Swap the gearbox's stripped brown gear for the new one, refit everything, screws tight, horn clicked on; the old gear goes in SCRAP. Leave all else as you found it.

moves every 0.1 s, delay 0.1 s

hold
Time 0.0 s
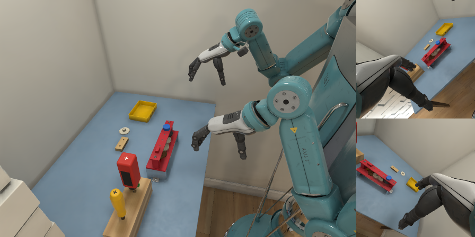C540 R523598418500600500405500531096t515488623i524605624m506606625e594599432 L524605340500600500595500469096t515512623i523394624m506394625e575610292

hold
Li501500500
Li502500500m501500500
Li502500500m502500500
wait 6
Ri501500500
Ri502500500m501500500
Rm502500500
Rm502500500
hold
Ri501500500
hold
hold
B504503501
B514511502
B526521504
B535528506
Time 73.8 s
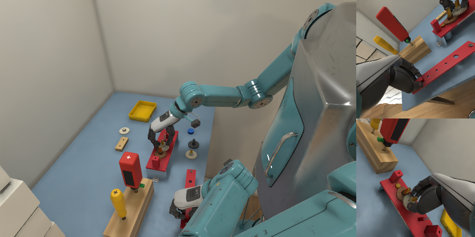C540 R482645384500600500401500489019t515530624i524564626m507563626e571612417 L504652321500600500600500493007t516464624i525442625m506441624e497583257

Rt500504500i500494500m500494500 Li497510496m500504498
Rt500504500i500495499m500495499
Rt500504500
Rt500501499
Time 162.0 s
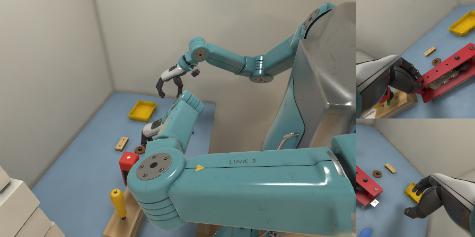C540 R488624433500600500401500517050t515514625i524579626m506579626e580599442 L479636370503600503599498487007t515464624i524443625m506441624e492575293

L500500499
L500500498
L501500498501499500500
L502500499
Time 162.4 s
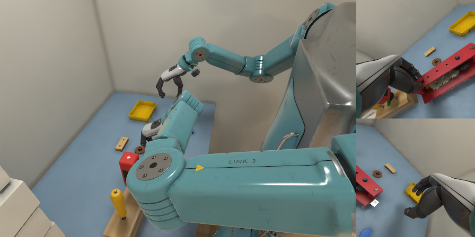C540 R488624433500600500401500517050t515514625i524579626m506579626e580599442 L478636370502600503599498486007t515464624i524443625m506441624e492575293

L502500500500498500500
L501500501
L501500502
L500500502500501500500
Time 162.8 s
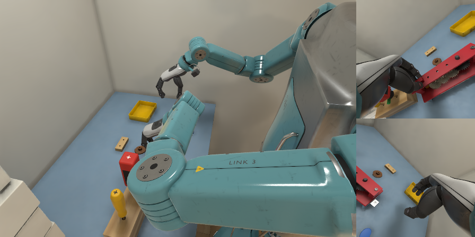C540 R488624433500600500401500517050t515514625i524579626m506579626e580599442 L479636370502600503599498488007t515464624i524443625m506441624e493575294

L499500501
L499500500
L499500499501501500500
L499501499
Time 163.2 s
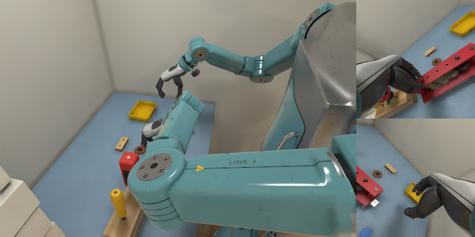C540 R488624433500600500401500517050t515514625i524579626m506579626e580599442 L479636370502600503599498487007t515464624i523443625m506441624e492575293

L500502499501500499500
L500503500
L500503500
hold
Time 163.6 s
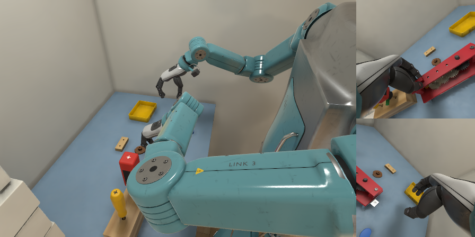C540 R488624433500600500401500517050t515514625i524579626m506579626e580599442 L479637370503600504599497487007t515464624i523443625m506441624e493576292

hold
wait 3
Lt502493498i499505498m500501499
Lt499500500i500501500m500501500
Lt500501500i500499500m500499500
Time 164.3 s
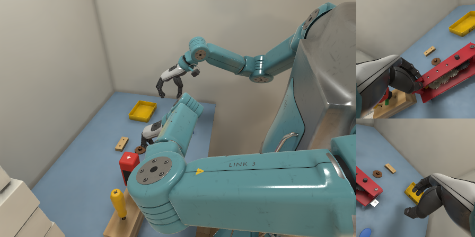C540 R488624433500600500401500517050t515514625i524579626m506579626e580599442 L479637370503600504599497487008t515465624i524443625m506440624e493576292

Lt500501500i500498500m500498500
Lt500502500i500498500m500497500
Lt500502500i500497500m500497500
Lt501509500i500491500m500491501
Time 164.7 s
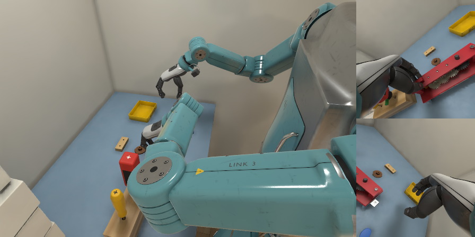C540 R488624433500600500401500517050t515514625i524579626m506579626e580599442 L479637370503600504599497487013t514467625i524440626m506438624e493576292

Lt501513500i500486500m500486501
Lt500517500i500483500m501483501
Lt500516500i500484500m501483500
Lm500490500
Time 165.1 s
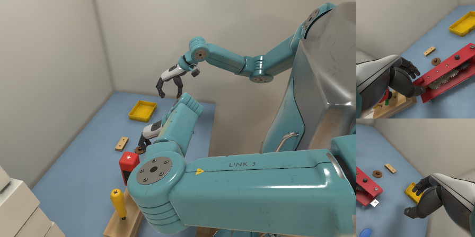C540 R488624433500600500401500517050t515514625i524579626m506579626e580599442 L479637370503600505599497487045t515482625i524424626m506421625e493576292

Lm500497500
hold
Li500499500
hold
hold
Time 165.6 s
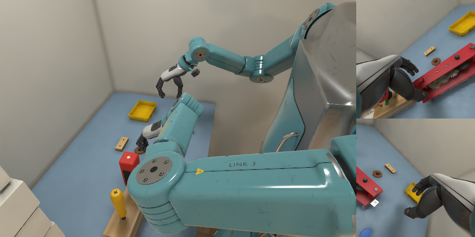C540 R488624433500600500401500517050t515514625i524579626m506579626e580599442 L479637370503600504599497487060t515490625i524416626m506415625e493576292

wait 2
L500495500
L500485500
L500475499e494485499
L499469499e492482498
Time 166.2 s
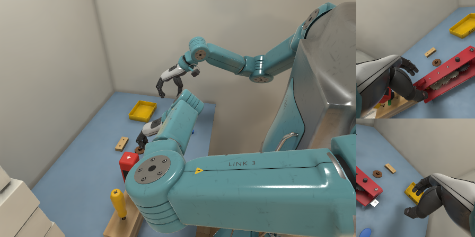C540 R488624433500600500401500517050t515514625i524579626m506579626e580599442 L479631370503600505599498487060t515490625i524416626m506416625e491573292

L496466494e492482493
L493465485e490482483
L490463478e490481478
L488462473e490480474
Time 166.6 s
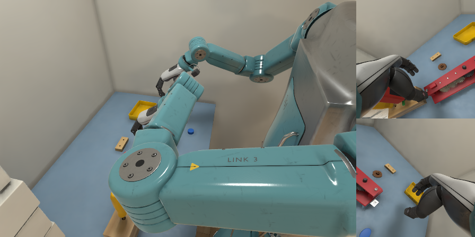C540 R488624433500600500401500517050t515514625i524579626m506579626e580599442 L476616364503600505599498487060t515490625i524416626m506416625e487565286

L486463471499501500500e492479470
L485467468499502501500e494480466
L483475463498504501500e497483461
L481486459497506501500e500487456
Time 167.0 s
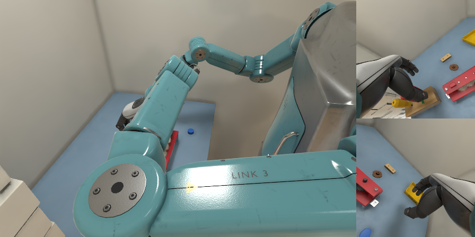C540 R488624433500600499401500517050t515514625i524579626m506579626e580599442 L470603350502600503599499484060t515490625i524416626m506416625e485557271

R500500500 L483494463497506501500
L487498471498505501500
L492499482499503501500
L496500492
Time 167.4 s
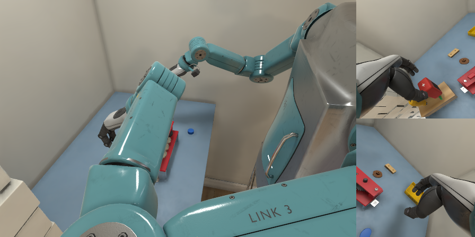C540 R488624433500600500401500517050t515514625i524579626m506579626e580599442 L464601337500600501597500476060t515490625i524416626m506416625e487555257

hold
hold
hold
hold
L500511501
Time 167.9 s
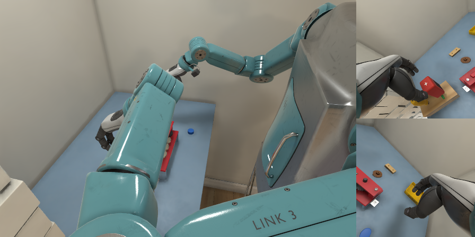C540 R488624433500600500401500517050t515514625i524579626m506579626e580599442 L464601337500600500597500476060t515490625i524416626m506416625e487555257

L500523503500499500500
L500533502
L499538501
L500540500e504517502
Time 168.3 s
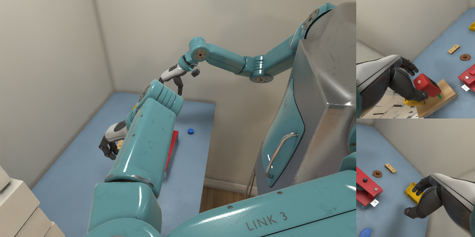C540 R488624433500600500401500517050t515514625i524579626m506579626e580599442 L464613338500600500597500477060t515490625i524416626m506416625e488562258

L500539500
L500532500
L500525500
L500514500
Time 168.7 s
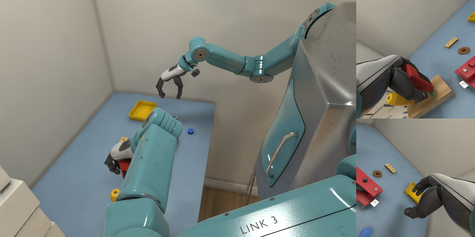C540 R488624433500600500401500517050t515514625i524579626m506579626e580599442 L464627338500600500597500477060t515490625i524416626m506416625e489568259

hold
L500500500
hold
Rt500499500i500502500m500502500 Lt500501500i500502500m500503500
R502497497496500501500t500493500i500507500m500507500 Li500508500m500509500
R503494494492500503500t500490500i500510500m500510500 Li500511500m500512500
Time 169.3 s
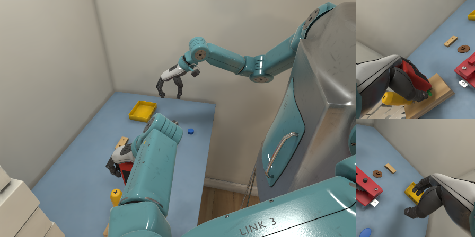C540 R488624433500600499401500517052t515514625i524580626m506580626e580599442 L464629338500600500597500477059t515491625i524417626m506417625e490569259

R505492491487501504500 Li500512500m500512500
R506491488484501505500 Li500513500m500512500
R507490487483501506500 Lt500494500i500502500m500502499
R507490487483501506500 Lt501479498i499506498m500506497
